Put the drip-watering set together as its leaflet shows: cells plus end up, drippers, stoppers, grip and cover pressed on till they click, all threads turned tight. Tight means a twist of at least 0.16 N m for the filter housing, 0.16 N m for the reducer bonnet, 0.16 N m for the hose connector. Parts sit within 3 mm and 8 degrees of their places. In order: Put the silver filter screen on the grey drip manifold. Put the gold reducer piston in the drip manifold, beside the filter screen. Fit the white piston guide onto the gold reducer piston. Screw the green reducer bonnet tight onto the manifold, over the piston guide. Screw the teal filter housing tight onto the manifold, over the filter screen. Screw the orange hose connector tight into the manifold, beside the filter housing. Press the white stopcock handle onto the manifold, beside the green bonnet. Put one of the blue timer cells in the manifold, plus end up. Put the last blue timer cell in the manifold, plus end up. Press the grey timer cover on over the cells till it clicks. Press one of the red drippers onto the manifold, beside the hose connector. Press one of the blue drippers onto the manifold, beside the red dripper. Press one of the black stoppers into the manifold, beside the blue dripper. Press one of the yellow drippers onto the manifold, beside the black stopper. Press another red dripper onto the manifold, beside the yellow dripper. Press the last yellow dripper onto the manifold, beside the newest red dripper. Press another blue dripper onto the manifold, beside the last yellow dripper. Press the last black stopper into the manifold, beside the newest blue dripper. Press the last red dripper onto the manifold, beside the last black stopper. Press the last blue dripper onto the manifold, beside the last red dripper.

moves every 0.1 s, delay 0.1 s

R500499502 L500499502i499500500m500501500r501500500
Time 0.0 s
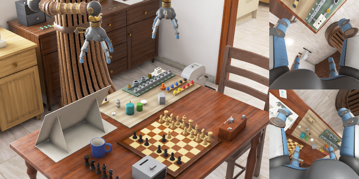C529 R439739777500600500575500566195t500390679i609500679m500609679r391500679e348675828 L547743876500600500425500434195t500610679i610500679m500390679r390500679e449680911

R495494504 L499497501500503500500t500494500i494500500m500506500r506500500
R488487507 L497495501500506500500t500488500i488500500m500512500r512500500
R479478511 L495491502500511500500t500489500i488500500m500512500r512500500
R470470514 L493487502499515500500t500491500i489500500m500511500r511500500
R466465516e467485501 L492486502500517500500t500494500i489500500m500511500r511500500
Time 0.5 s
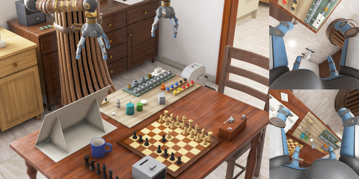C529 R433733779500600500575500566195t500390679i609500679m500609679r391500679e343675830 L546740875500600500417500444176t500598679i597500679m500403679r403500679e449681912

R465464516e459466491 L492486502500518500500t500495500i489500500m500511500r511500500
R465464516e455452486 L493486502500518501500t500495500i489500500m500511500r511500500e499499499
R464464516e457452491 L493487501500518501500t500493500i489500500m500511500r511500500e495492493
R464464516e460453496 L493486501500518500500t500492500i489500500m500511500r511500500e492488490
R465464517e463459501 L492486501500518500500t500491500i489500500m500512500r512500500e491488490
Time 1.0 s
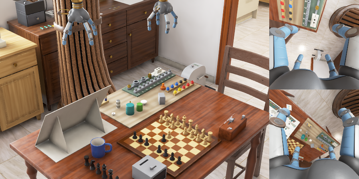C529 R413714788500600499575501566195t500390679i609500679m500609679r391500679e320658829 L542733875500600500403500475150t500588679i581500679m500419679r419500679e446682913

R465463517e464457504 L492486502500518500500t500491500i488500500m500512500r512500500e492487490
R464463517e466463509 L493485502500518500500t500491500i488500500m500512500r512500500e492486489
R464463516e470473514 L493485502500518500500t500491500i488500500m500512500r512500500e492486489
R466465516e473481517 L492486502501517500500t500491500i488500500m500512500r512500500e491486490
R471470514e476477514 L492486501501517500500t500491500i488500500m500512500r512500500e491485490
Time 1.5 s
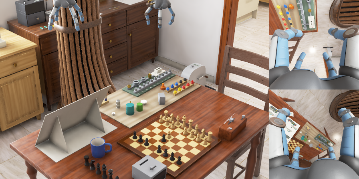C529 R394695796500600499575500566195t500390679i609500679m500609679r391500679e300638834 L537725876500600499400500510119t500574679i564500679m500436679r436500679e441676908

R478477510e480469509 L493486501500518500500t500489500i488500500m500512500r512500500e491484490
R487485506e488473504 L493486501500518500500t500488500i487500500m500513500r513500500e491484490
L493486501500518500500t500488500i487500500m500513500r513500500e491483490
L493486502501518500500t500487500i487500500m500513500r513500500e491482490
L492486502501518500500t500487500i487500500m500513500r513500500e491482491
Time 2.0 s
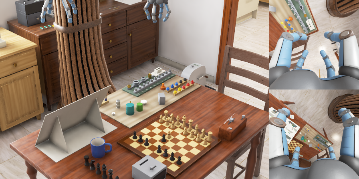C529 R386686799500600500575500566195t500390679i609500679m500609679r391500679e290627839 L533718876500600499410501543083t500557679i546500679m500454679r454500679e435668904

R500499502 L492485501500518500500t500487500i494500500m500506500r506500500e490482491
L492485502500517500500t500487500i494500500m500505500r505500500e490481491
L492486502501517500500i498500499m500502499r502500499e491480491
L492486502501518500500t500492496i484500494m500515494r515500494e491479492
L492486501500518500500t500497500i499500500m500501500r501500500e490478492
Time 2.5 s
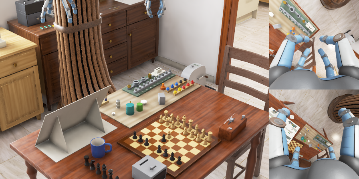C529 R386686799500600500575500566195t500390679i609500679m500609679r391500679e290627839 L529710876500600500429500571055t500539679i535500679m500464679r464500679e429658899

L492485501500518500500t500495498i494500498m500506498r505500498e490478492
L493485502501518500500t500487496i487500494m500514494r514500494e490477492
L493486502501518500500t500499501i504500502m500496502r496500502e491476493
L492486501500518500500i508500503r493500503e492482496
L492486502500518500500m500488505e492486497
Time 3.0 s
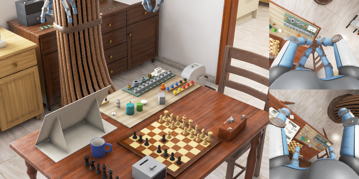C529 R386686799500600500575500566195t500390679i609500679m500609679r391500679e290627839 L525702875500600500458500591036t500530677i526500676m500474676r474500676e424646895

L492485502500518500500e491482496
L493485502500517500500e492483497
L493486501501517500500e493491500
L493486502501518500500e492491500
L493488502500515500500e492484498
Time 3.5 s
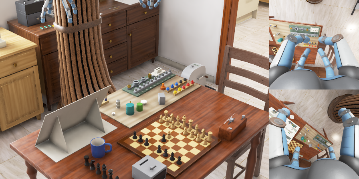C529 R386686799500600500575500566195t500390679i609500679m500609679r391500679e290627839 L520695875500600500491500600049t500535679i535500679m500466679r466500679e419638894

L495491502500511500500e493484498
L497494501500507500500e497488498
hold
hold
hold
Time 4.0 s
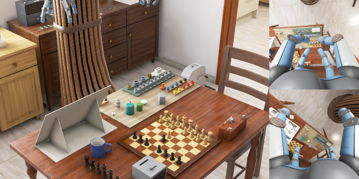C529 R386687799500600500575500566195t500390679i609500679m500609679r391500679e290627839 L518692875500600500506500600049t500535679i535500679m500466679r466500679e417632893

hold
hold
R500498504 L500499504
hold
R500498503
hold
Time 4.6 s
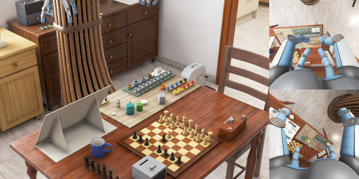C529 R386686800500600500575500566195t500390679i609500679m500609679r391500679e290627839 L519691876500600500506500600049t500535679i535500679m500466679r466500679e417632893

hold
hold
B502497500
B505491501
B508485502
B511479503
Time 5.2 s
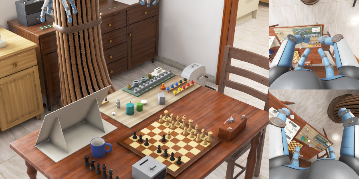C529 R386686798500600500575500566195t500390679i609500679m500609679r391500679e290627837 L518691874500600499505501600049t500535679i535500679m500466679r466500679e416632892

B515474503
B518469503
B521464504
B523460505
B524457505
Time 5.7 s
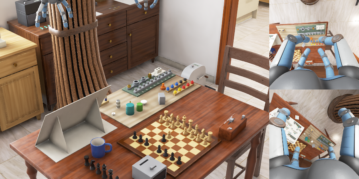C529 R382686779500600500574500567195t500390679i609500679m500609679r391500679e286627820 L513691857500600500504500600049t500535679i535500679m500466679r466500679e411632875

B526454505
B527452505
B528451505
B528451506
B528451506
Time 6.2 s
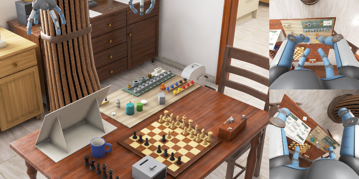C529 R376686751500600500573500569195t500390679i609500679m500609679r391500679e280627790 L506691831500600500502500600049t500535679i535500679m500466679r466500679e404632848

B527452505
B526454505
B524457505
B522460505
B520464504
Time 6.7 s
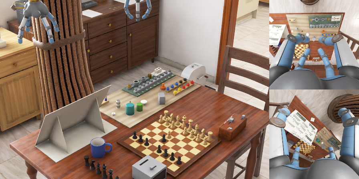C529 R371686723500600500571500570195t500390679i609500679m500609679r391500679e274627760 L499692806500600500500500600049t500535679i535500679m500466679r466500679e397632820

B518469503
B515474503
B512479503
B509485502
B505491501
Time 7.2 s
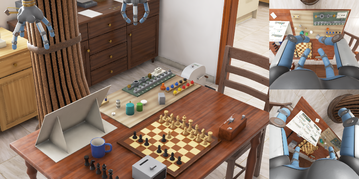C529 R369686706500600500570500571195t500390679i609500679m500609679r391500679e271627740 L496692791500600500499500600049t500535679i535500679m500466679r466500679e393632803

hold
hold
hold
R500499501
hold
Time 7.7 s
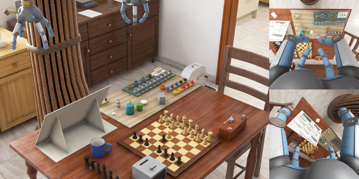C529 R368686706500600500570500571195t500390679i609500679m500609679r391500679e270627738 L495691791500600500499500600049t500535679i535500679m500466679r466500679e393632800

hold
hold
hold
hold
hold
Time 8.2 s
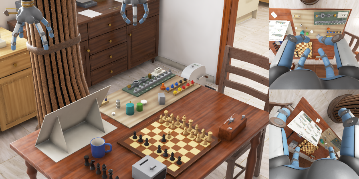C529 R368686705500600500570500571195t500390679i609500679m500609679r391500679e270627738 L495692790500600500499500600049t500535679i535500679m500466679r466500679e393632800

R500501502 L500501502
R500505501e501507499 L500506501e500506500
R500511501e501513499 L500511501e500512500
R500516502e501518499 L500516502e500518500
R500520502e501521500 L500520502e500521500
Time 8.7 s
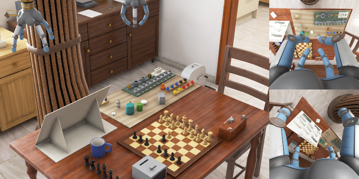C529 R368690705500600500570500571195t500390679i609500679m500609679r391500679e270630738 L495695790500600500499500600049t500535679i535500679m500466679r466500679e393635800

R500524502e501524500 L500525502e500524501
R500523502e501524500 L500524502e500523501
R500520502e501522500 L500521502e500521500
R500519502e501521499 L500519502e500520500
R500520502e501521499 L500519502e500520500
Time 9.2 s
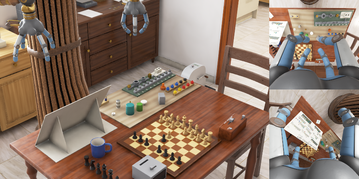C529 R368702705500600500570500571195t500390679i609500679m500609679r391500679e270641738 L495708790500600500499500600049t500535679i535500679m500466679r466500679e393647801

R500520502e501521499 L500520502e500521500
R500520502e501522499 L500521501e500521500
R500520502e501523499 L500521502e500522500
R500522502e501523500 L500522502e500523500
R500520502e501522499 L500520502e500521500
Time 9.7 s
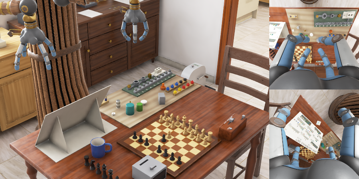C529 R368714705500600500570500571195t500390679i609500679m500609679r391500679e270653738 L495720790500600500499500600049t500535679i535500679m500466679r466500679e392658801

R500520501e501522499 L500521502e500521500
R500519501e501522499 L500520502e500521500
R500520502e501522499 L500521501e500522500
R500521502e501523500 L500521501e500522500
R500521502e501522500 L500521502e500521500
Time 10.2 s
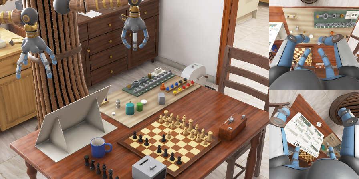C529 R368726705500600500570500571195t500390679i609500679m500609679r391500679e270665738 L495732790500600500499500600049t500535679i535500679m500466679r466500679e392670801

R500519502e501521499 L500519502e500520500
R500517502e501520499 L500518502e500520500
R500514502e501518498 L500514502e500517499
R500509501e501513498 L500509501e500512499
L500504501
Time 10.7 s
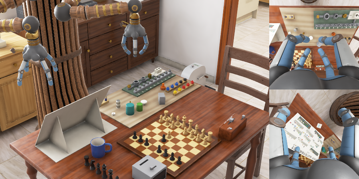C529 R368736705500600500570500571195t500390679i609500679m500609679r391500679e270676738 L495741790500600500499500600049t500535679i535500679m500466679r466500679e392681801

hold
hold
hold
hold
L495507496
L490515489
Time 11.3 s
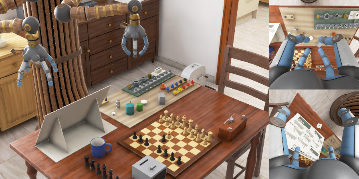C529 R368736705500600500570500571195t500390679i609500679m500609679r391500679e270677738 L495742790500600500499500600049t500535679i535500679m500466679r466500679e393682800

L484524482
L480529477
L477533475e485510510
L477533474e486509510
L477533473e489509509
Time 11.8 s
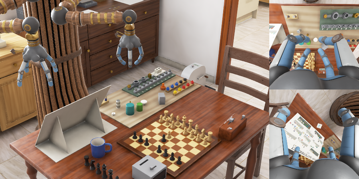C529 R368736705500600500570500571195t500390679i609500679m500609679r391500679e270677738 L486755779500600500499500600049t500535679i535500679m500466679r466500679e386688805

L477534474
L478535475
L479536476499501500500
L482538479e499513506
L485541483e502514505
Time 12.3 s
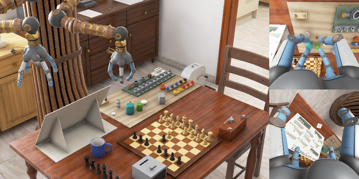C529 R368736705500600500570500571195t500390679i609500679m500609679r391500679e270677738 L474775764500600501499499600049t500535679i535500679m500466679r466500679e381694810

L489543488e505516505
L493544493
L497535497
L500525501
R500499502 L501512502
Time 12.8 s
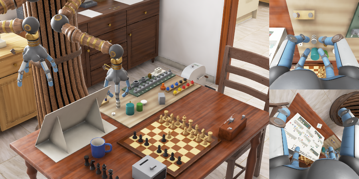C529 R368736705500600500570500571195t500390679i609500679m500609679r391500679e270677738 L469797757500600501500499600049t500535679i535500679m500466679r466500679e384703813

hold
hold
hold
L500499501
hold
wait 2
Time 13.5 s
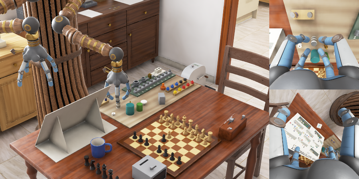C529 R368736705500600500570500571195t500390679i609500679m500609679r391500679e270677738 L469800758500600500500500600049t500535679i535500679m500466679r466500679e384705814

L500506500t500497500i497500500m500503500r503500500
L501514499t500494500i495500500m500506500r505500500
L502517500
L501515501t500494500i495500500m500506500r505500500e507504499
L500509501t500494500i495500500m500506500r505500500
